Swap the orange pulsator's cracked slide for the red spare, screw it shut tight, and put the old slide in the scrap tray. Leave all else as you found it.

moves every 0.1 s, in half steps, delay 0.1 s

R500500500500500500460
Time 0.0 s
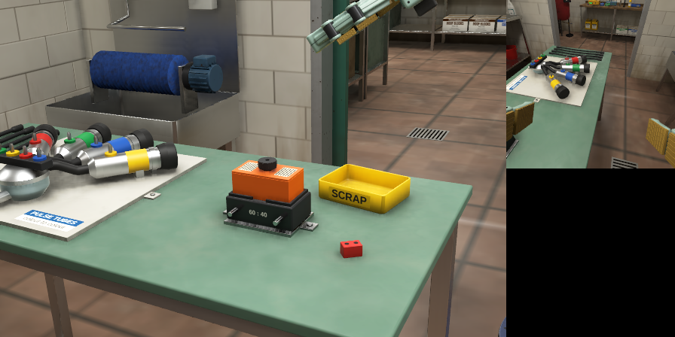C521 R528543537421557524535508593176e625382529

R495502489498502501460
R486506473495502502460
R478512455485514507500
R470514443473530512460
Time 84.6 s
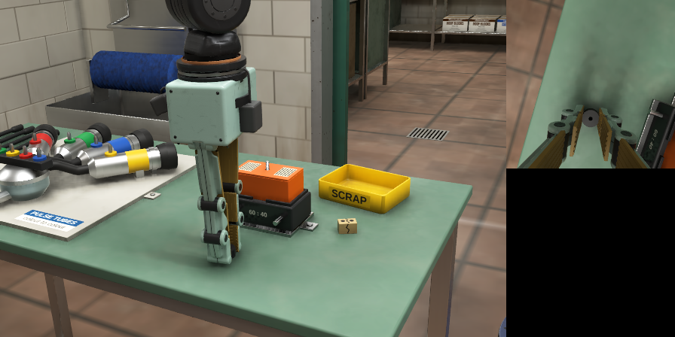C521 R482597441500600500533500594026e574458491

hold
hold
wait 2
R501484502
R502462505500498500500
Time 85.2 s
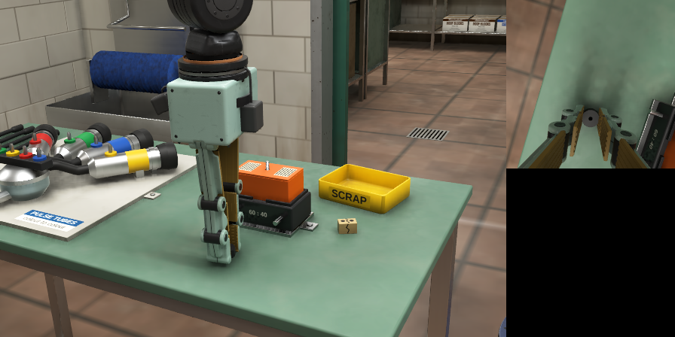C521 R482597441500600500533500594026e574457491

R511432519499488498500
R520416535499478498500
R528412553501470497500
R533418564501464497500
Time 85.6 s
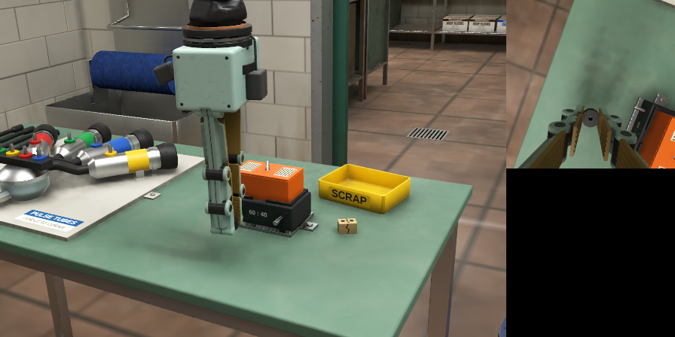C521 R484585445499600499525501597026e578446494

R538428571503460497500
R541432572503460497500
R538444571503466497500
R536458567503472497500
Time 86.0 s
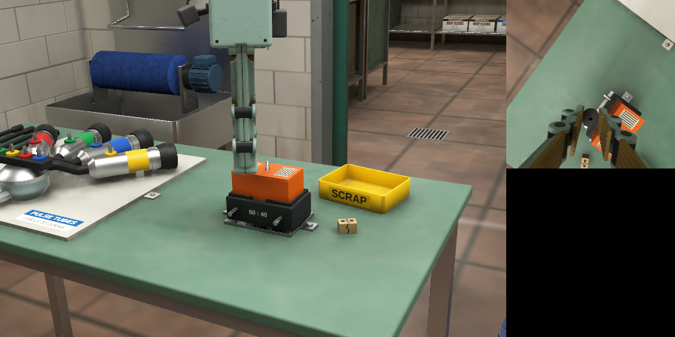C521 R492569459498600499497501600026e586426505

R528484553503482497500
R519506538503490497500
R509524520
R505524506
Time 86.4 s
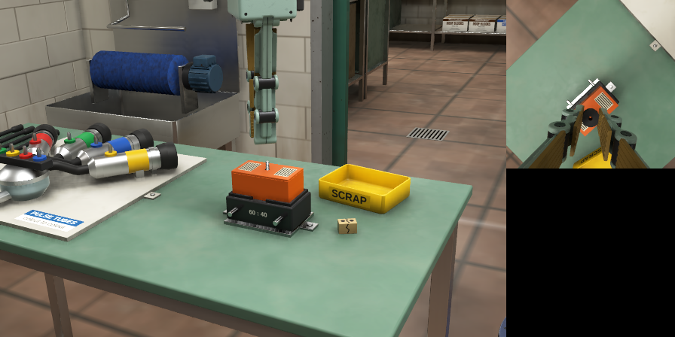C521 R498564471499600499482501598026e590417512

R500522500
R499522498
R499518498
R500512500
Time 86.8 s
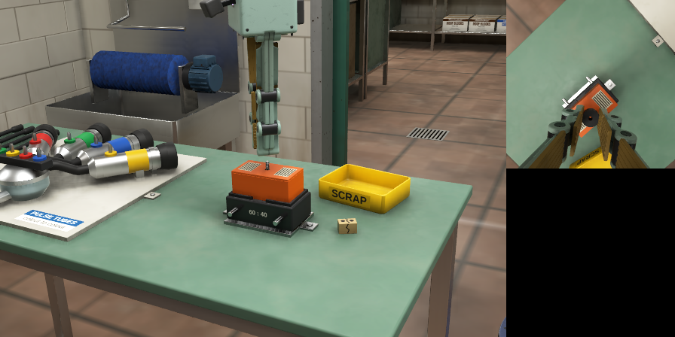C521 R498569472500600500482500598026e588419511

hold
R500502500
hold
hold
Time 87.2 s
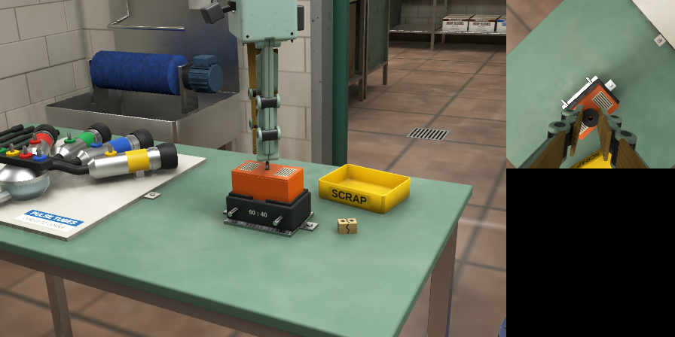C521 R498571472500600500482500598026e588420511

hold
R502500499
R502502499
R502506499
R500510500
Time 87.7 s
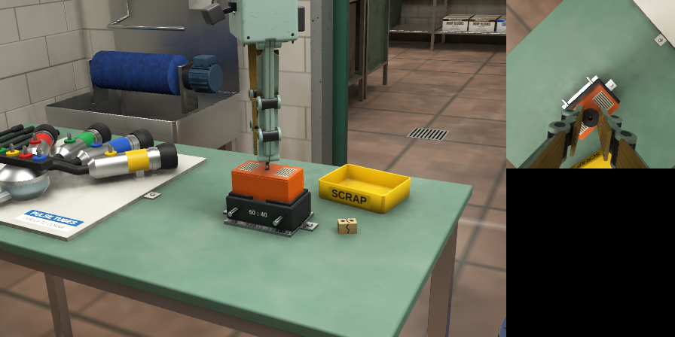C521 R498571471500600500482500598026e588420511

R500510500
R501510502
R500510500
R500510500
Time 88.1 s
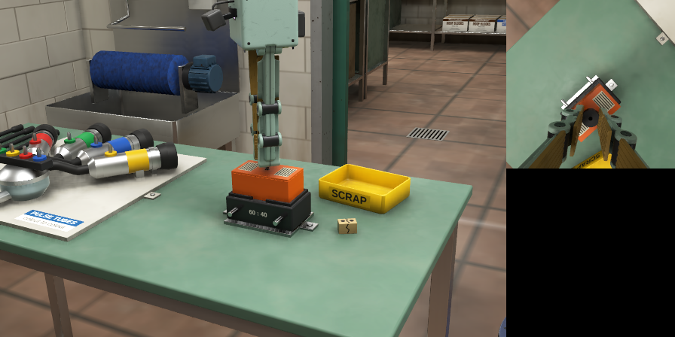C521 R499573472500600500482500598026e587421511

hold
hold
hold
R500500500500534500500
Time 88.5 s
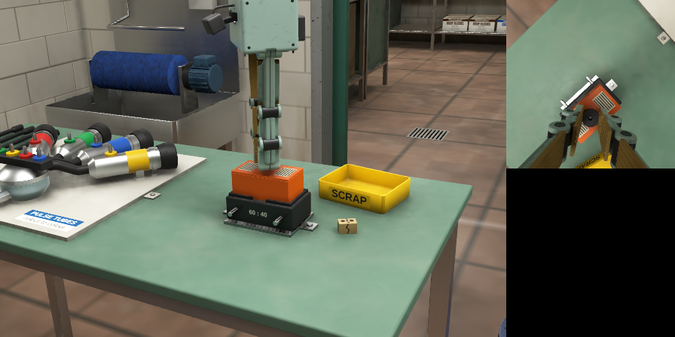C521 R498574471500600500482500598026e587422510

R500500500500568500500
R500500500500582500500
R500500500500582500500
R500500500500582500500
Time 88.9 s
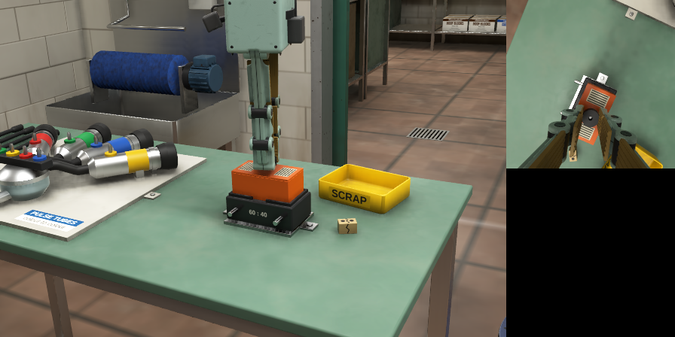C521 R498574472500600500530500596026e587422510

R500500500498582501500
R499500498500582500500
R499500498500582500500
R499500498498582501500
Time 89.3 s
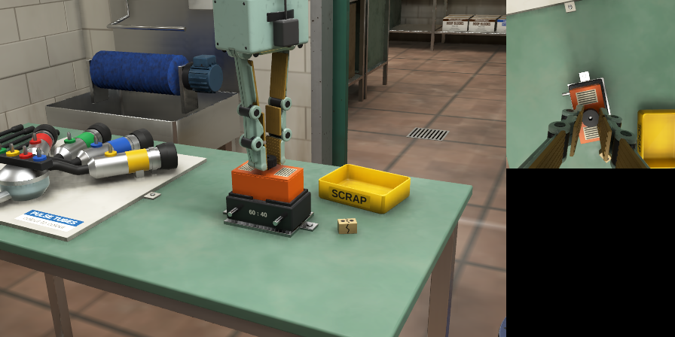C521 R499574472500600500580500561026e587422510

R499500498498582501500
R499500498500582500500
R499500498500582500500
R499500498498582501500
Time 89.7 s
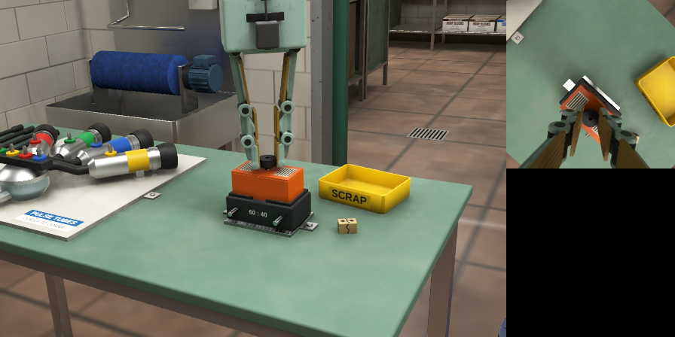C521 R499574472500600500600500503026e587422510

R499500498498582501500
R497500499500582500500
R497500497500582500500
R497500497498582501500
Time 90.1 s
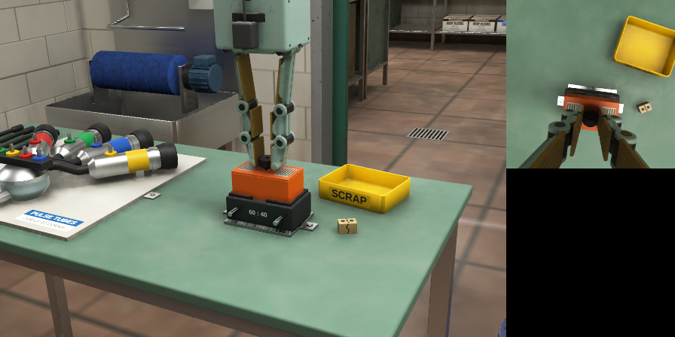C521 R499575472500600500583500444026e587422510

R497500499499582503500
R497500499501582502500
R497500499500582500500
R496500500500582500500
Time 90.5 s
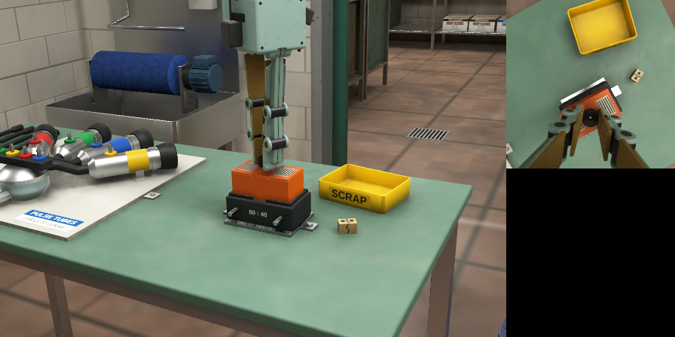C521 R499575472500600500535500406026e587422510

R496500500501582502500
R496500500501582502500
R496500500500582500500
R496500502500582500500
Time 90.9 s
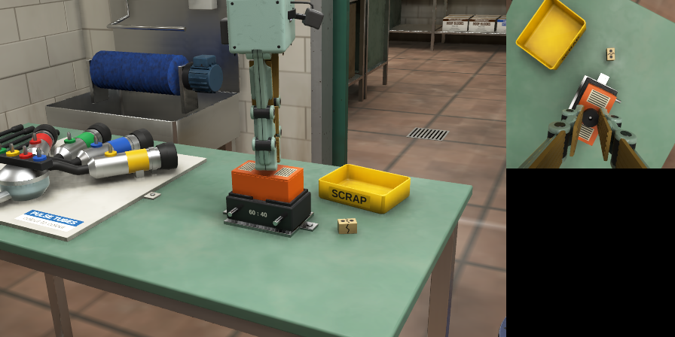C521 R499575471500600500474500403026e587422510

R496500502501582502500
R496500502500582500500
R496500502500582500500
R497500503501582502500
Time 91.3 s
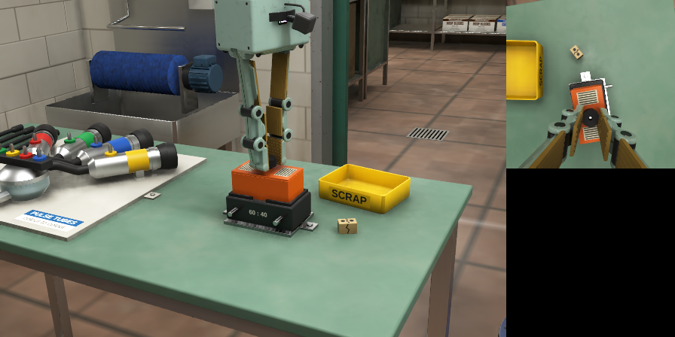C521 R499575471500600499423500437026e587422510

R497500503501582502500
R497500503500582500500
R497500503500582500500
R499500503500582500500
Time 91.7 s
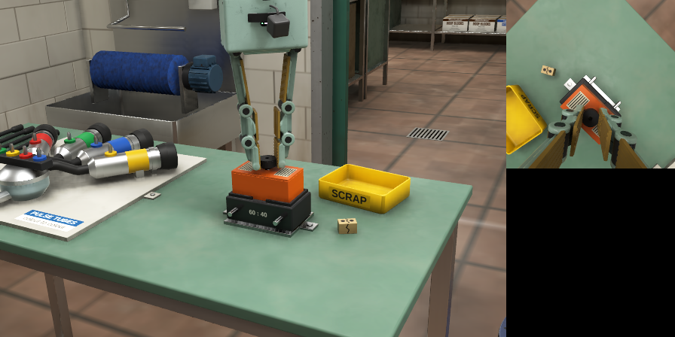C521 R499575471500600499400500494026e587422510

R500500504502582499500
R500500504502582499500
R500500504500582500500
R500500504500582500500
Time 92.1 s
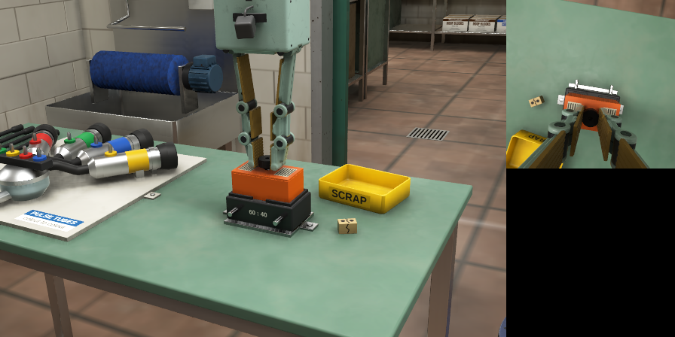C521 R499575471500600499415500553026e587421510

R500500504502564499511
R502500504502532499500
hold
hold
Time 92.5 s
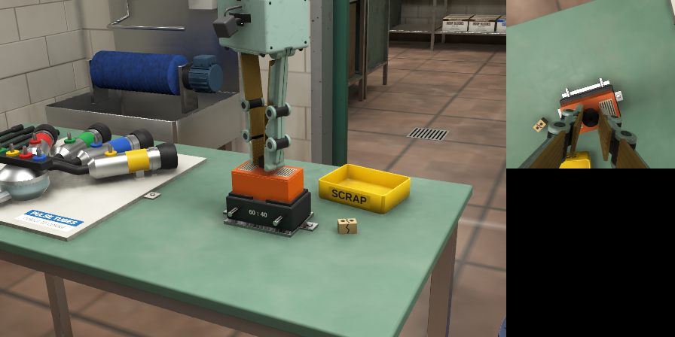C521 R499575472500600500441500581030e587422510

R498500501500498500500
hold
R500500500
hold
hold
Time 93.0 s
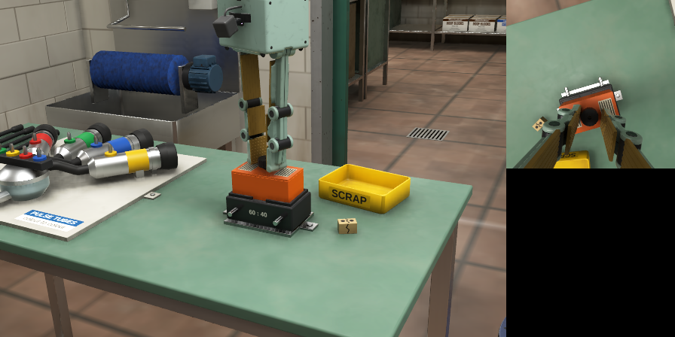C521 R499575472500600500440500580037e587421510

hold
R500500500500466500500
R500500500500432500500
R500500500500418500500
R500500500500418500500
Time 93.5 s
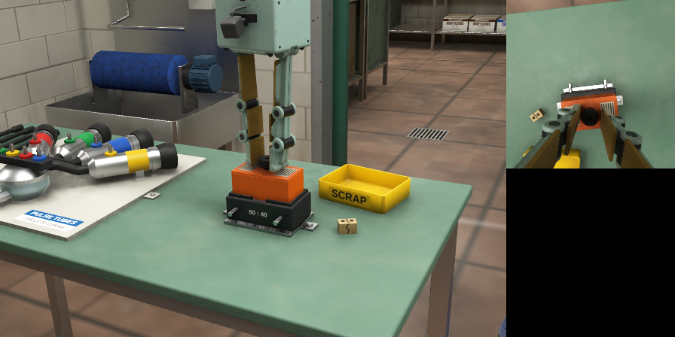C521 R499575472500600500422500563037e587421510

R500500500500418500500
R500500500500418500500
R500500500500420500500
R500500500500420500500
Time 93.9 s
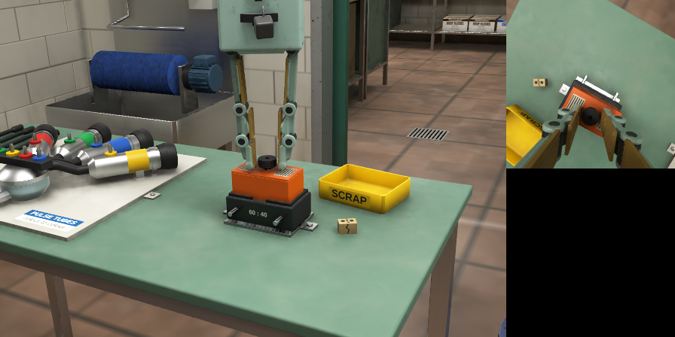C521 R499575472500600500400500506037e587421510

R500500500500418500500
R500500500500418500500
R500500500500420500500
R500500500500420500500
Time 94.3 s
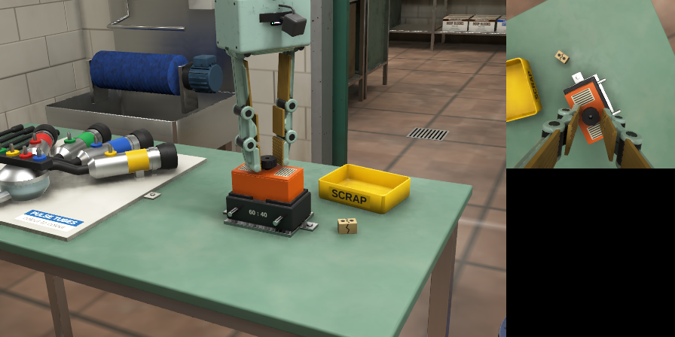C521 R499575472500600500415500447037e587421511

R500500500502418499500
R500500500502418499500
R500500500500418500500
R500500500500420500500
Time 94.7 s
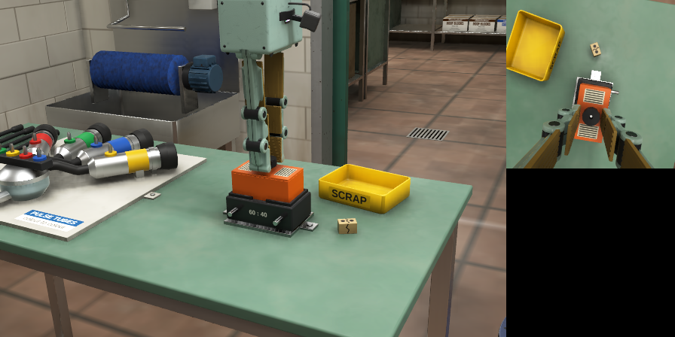C521 R499575472500600500461500408037e587422510

R500500500500420500500
R500502500500420500500
R500500500500418500500
R500500500500418500500
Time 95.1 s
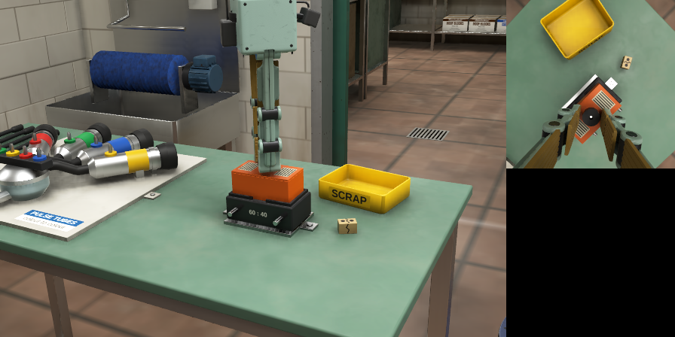C521 R499575472500600500521500402037e587422510

R500500500500418500500
R500500500500420500500
R500500500500420500500
R500500500500420500500
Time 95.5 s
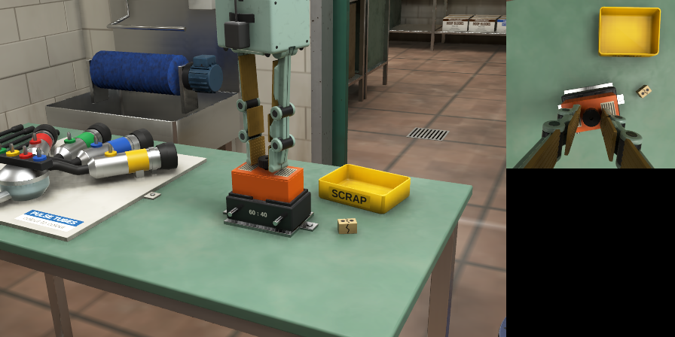C521 R499575472500600500574500433037e587422510

R500500500500418500500
R500500500500418500500
R500500500500418500500
R500500500500420500500
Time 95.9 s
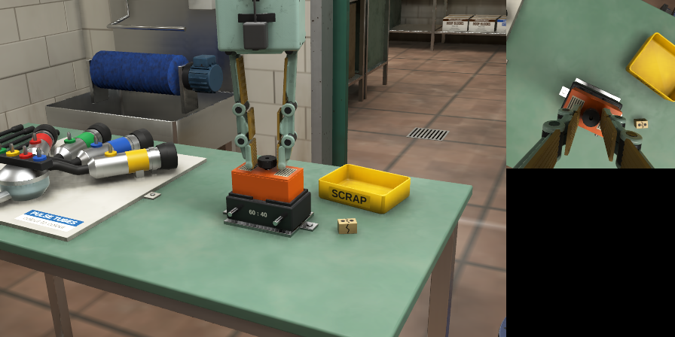C521 R499575472500600500599500488037e587422510

R500500500500420500500
R500500500500420500500
R500500500500418500500
R500500500500418500500
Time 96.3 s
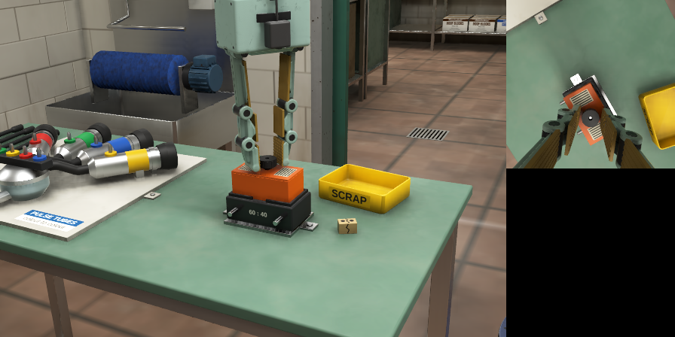C521 R499575472500600500584500554037e587422510

R500500500500420500500
R500500500500430500500
R500500500500460500500
R500500500500488500500
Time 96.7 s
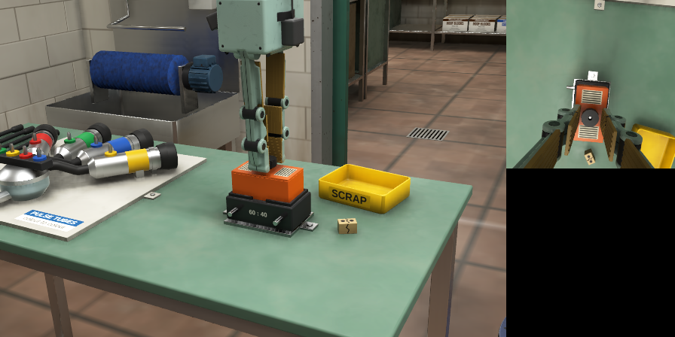C521 R499575472500600500547500588037e587422510

hold
R500500500500500500463
hold
hold
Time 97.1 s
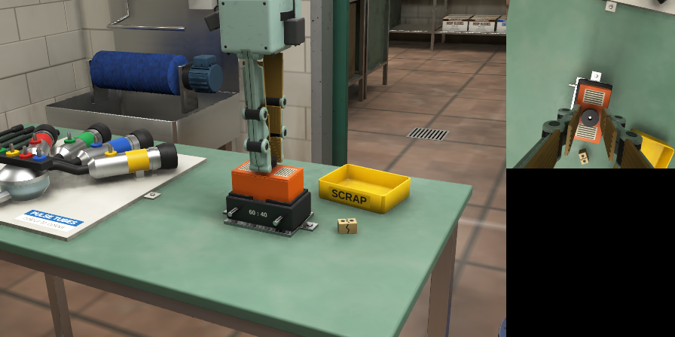C521 R499575472500600500542500591031e587422510

hold
hold
hold
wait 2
R501500502500536500500
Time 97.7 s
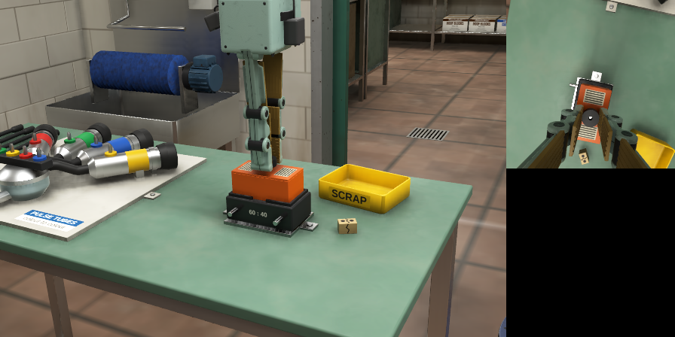C521 R499575472500600500542500591027e587422510

R501500502500570500500
R500500500500582500500
R500500500500582500500
R500500500500582500500
